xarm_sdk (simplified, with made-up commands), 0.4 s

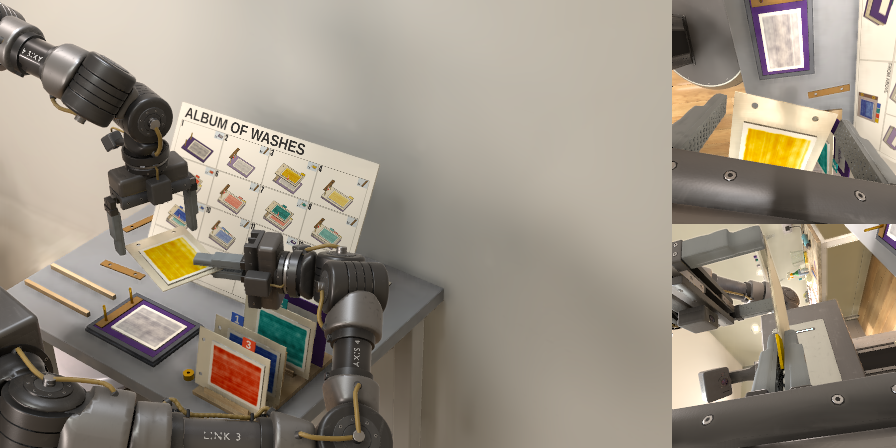R 435 -104 211, -56 83 0, 0 0 -100, 4. L 424 -3 222, 0 0 -100, 98 -19 0, 110. Camera -325 -1206 1136, 57 61 -54, 72 -69 -2
right.set_servo_cartesian([434.6, -104.5, 211.3, -90.1, 0.1, 33.9])
right.set_gripper_position(30)
left.set_servo_cartesian([424.1, -2.6, 222.3, -179.9, 0.1, 79.2])
left.set_gripper_position(846)

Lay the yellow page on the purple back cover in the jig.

right.set_servo_cartesian([434.3, -104.4, 211.5, -90.1, 0.1, 33.9])
right.set_gripper_position(1)
left.set_servo_cartesian([424.2, -2.4, 218.0, -180.0, 0.1, 79.2])
left.set_gripper_position(725)
